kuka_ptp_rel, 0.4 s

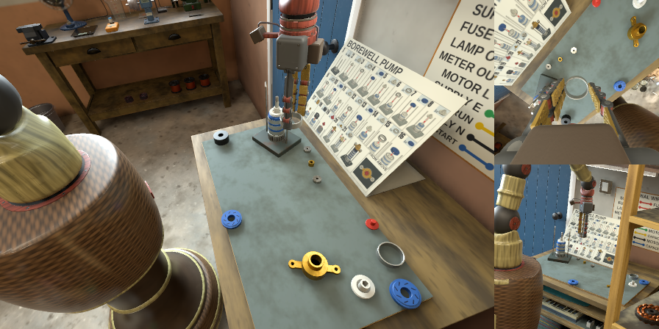R joints 23 14 25 91 -1 49 39, 559 -227 230, 0 -1 -100, -88 -48 0, 52. Torso joints 299. Base. Camera 218 -561 555, 36 59 -72, 81 -58 -8

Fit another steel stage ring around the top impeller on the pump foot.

PTP_REL {A1 -8.44, A2 0.50, A3 -1.88, A4 -2.59, A5 0.28, A6 3.67, A7 2.44}
GRIP(47.7)
